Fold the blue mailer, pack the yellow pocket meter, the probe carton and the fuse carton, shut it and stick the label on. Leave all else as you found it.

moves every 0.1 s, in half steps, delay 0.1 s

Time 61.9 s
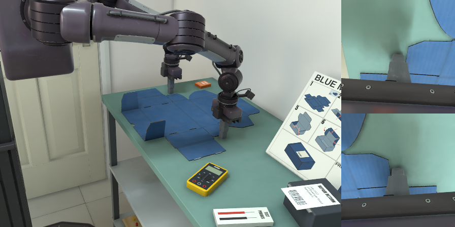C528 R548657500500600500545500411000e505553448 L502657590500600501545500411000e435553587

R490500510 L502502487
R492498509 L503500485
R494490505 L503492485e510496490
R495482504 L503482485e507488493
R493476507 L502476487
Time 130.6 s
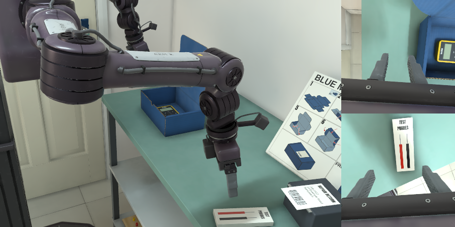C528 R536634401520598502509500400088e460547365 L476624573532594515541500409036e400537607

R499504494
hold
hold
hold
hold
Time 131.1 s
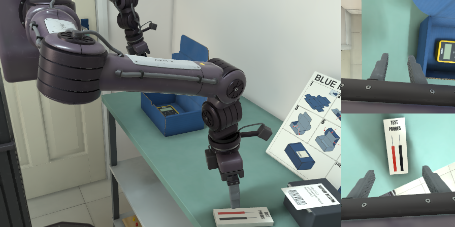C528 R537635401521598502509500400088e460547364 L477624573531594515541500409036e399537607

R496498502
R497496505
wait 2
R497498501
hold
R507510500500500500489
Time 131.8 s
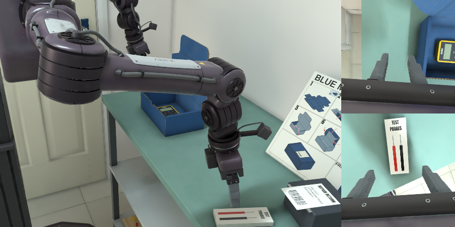C528 R536635401521598502509500400088e460547364 L477624573531594515541500409036e399537607

R528532502
R541550504
R541560504
R529560503e545502526
R515552503e537500520
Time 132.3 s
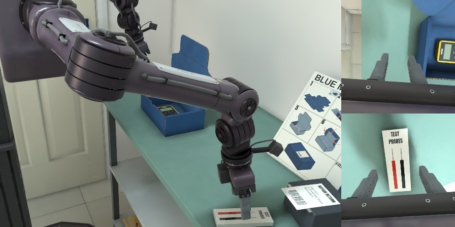C528 R546650402520598502509500400077e472547370 L477624573531594515541500409036e400536607

R504540501e526502515
R500526500e518502510
R497514501
hold
hold
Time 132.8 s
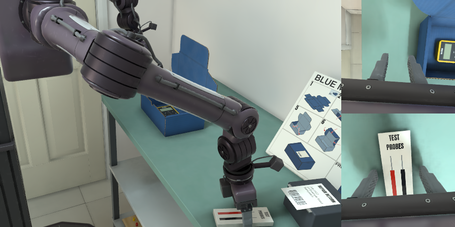C528 R547656402521598502509500400077e475548373 L476624573532594515541500409036e400536607

hold
R497498501500500500460
R497498501500500500460
R497498501498500499460
hold
R497496501500500500460
R497496501500500500460
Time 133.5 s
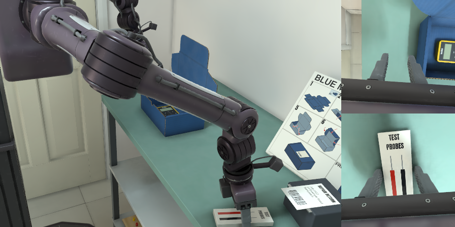C528 R547656402521598501509499400052e475548373 L477624573531594514541500409036e400536607

R497492501501500498490
R497462501500500500490
R499426502500500500490
R497398505
R493386510
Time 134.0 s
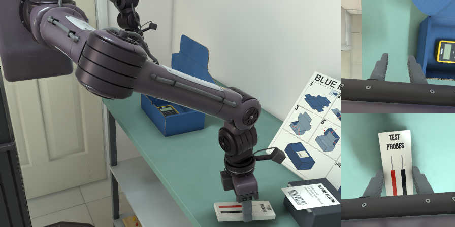C528 R547642402521598502509500400051e470547369 L477624573531594515541500409036e399536607

R484400538500496500500
R475424572499490502500
R466456598499476502500
R461484614500462500500
R457498616500450500500
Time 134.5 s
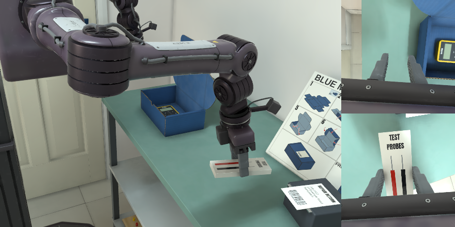C528 R540625422520598505526499403051e471545370 L477624573531594514541500409036e400536607

R457498616500442500500
R459498610502440501500e543490532
R460498604502440501500e543488537
R461500599500440500500e545488541
R463500596500440500500
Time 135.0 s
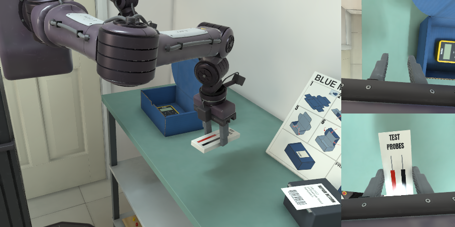C528 R529625452514598515574499433051e483543379 L476624573531594515541500409036e400536607

R463498593500440500500
R463498593502440501500
R463498593502440501500
R462498595500440500500e549488573
R459500598501440498500e547486583
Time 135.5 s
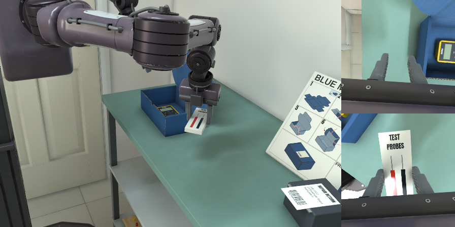C528 R520625476504598520598500480051e496541396 L476624573532594515541500409036e400536607

R460498604501440498500e545490594
R457498609500442500500e542494602
R456498610500448500500e534492613
R457498611502460501500
R457500611502474501500
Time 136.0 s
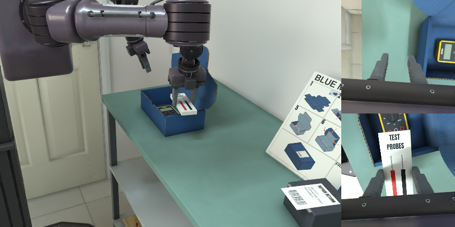C528 R508626509492598519593500536051e506538424 L476624573532594514541500409036e400536607

R461510607501488498500
R466522596
R478536567e494516576
R492544536e495518545
R500532510e496520519
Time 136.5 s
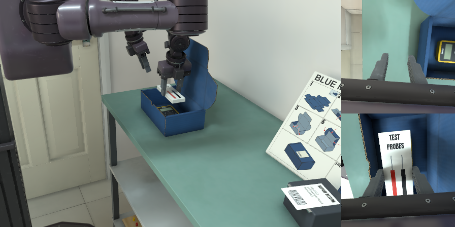C528 R500634532492598519591500541051e505543447 L476624574532594514541500409036e400536607

R501510498
hold
R499496497
hold
hold
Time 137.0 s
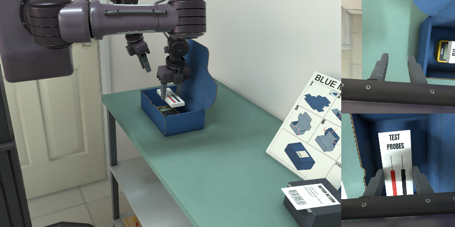C528 R501635532492598519591499541051e505544448 L476624573532594514541500409036e399537607

hold
R501500496
hold
R499498494
hold
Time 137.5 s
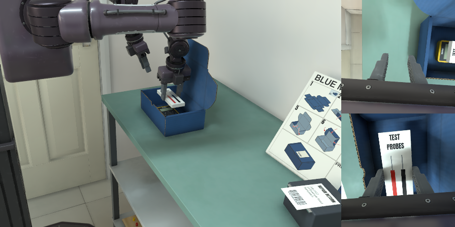C528 R501635532492598519591499541051e505544447 L476624573532594514541500409036e399537607

R499498497
R499512497
R498540499499498502500
R498554499
R498548496
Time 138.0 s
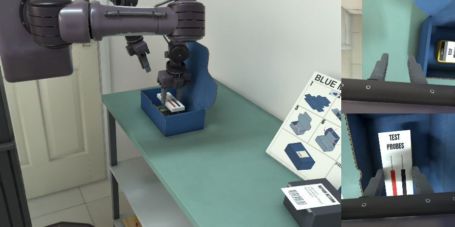C528 R501643532491598518591500542051e505548449 L476624573532594514541500409036e399537607

R498534496
R499520497
R498510499
hold
hold
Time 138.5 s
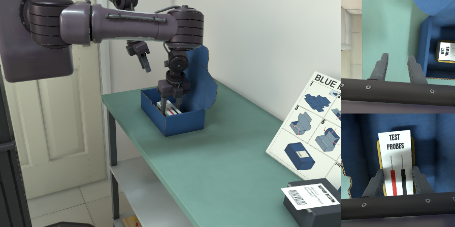C528 R501649532491598519591500542051e505551450 L476624573532594514541500409036e399537607

hold
hold
hold
R498496496
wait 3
R499500497500500500520
hold
R498498496
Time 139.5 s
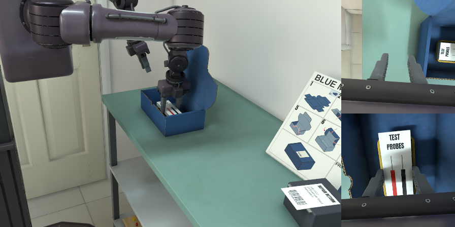C528 R501649532491598518591500542051e505551450 L476624573532594514541500409036e399537607

hold
hold
hold
R499482497
R499446497
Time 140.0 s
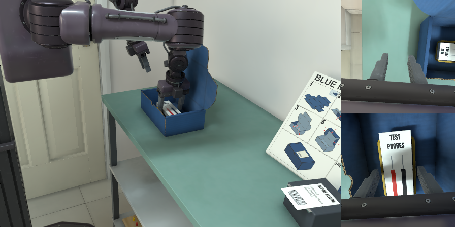C528 R501648531491598518591500542071e505550449 L476624573532594514541500409036e399537607

R497416493e505454486
R496398481e505442472
R495404458500500500500
R493430422
R489458396
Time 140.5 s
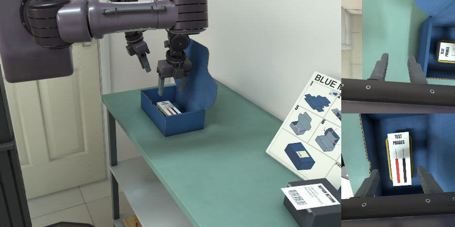C528 R500624522492598519591500542071e506538437 L476624573532594514541500409036e399537607

R488476390
R490486401
R491492418e485496427
R491496446e488494450
R495498475
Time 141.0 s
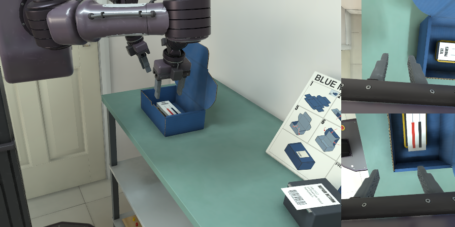C528 R498620499492598519591500542071e503537413 L476624573532594514541500409036e399537607

hold
hold
hold
hold
hold
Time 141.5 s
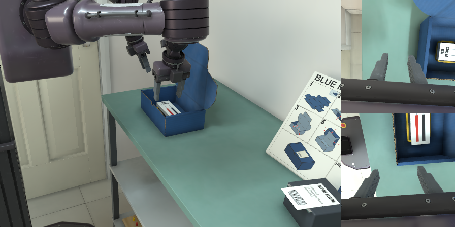C528 R498620498491598519591500542071e503536412 L476624573532594514541500409036e399537607

B500500494
B500500482
B499500468
B499501455
B499501444
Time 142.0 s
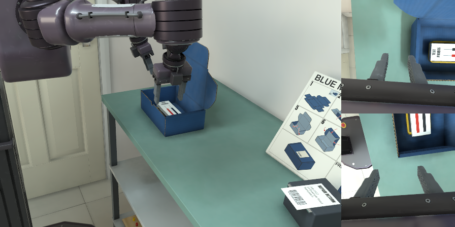C528 R499620486494598519595500531071e496536403 L486624563533594511531500405036e411537606

B499500437
B499500432
B499501429
B499501429
B499501432
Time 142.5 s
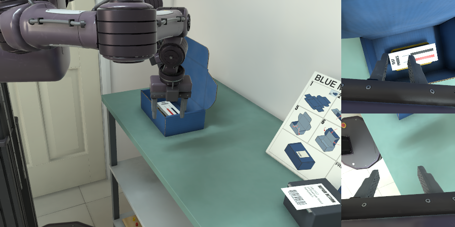C528 R497620457499598521600500505071e473536378 L505624534535594502505500400036e443537596

B499500438
B499500446
B499500457
B499501470
B500500483
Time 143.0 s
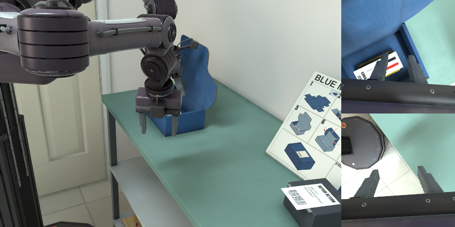C528 R492620439502598521599500489071e452536364 L513624515534594496488500401036e464537584

hold
hold
hold
hold
hold
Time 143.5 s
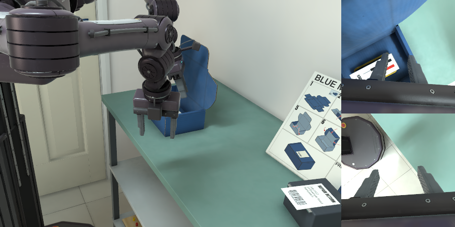C528 R492620439502598521599500488071e451536363 L513624514534594496487500401036e465537583

L479500534500500500538
L459500571500498500500
L447500595499492502500
L440502605499488502500
L438502608501486503500
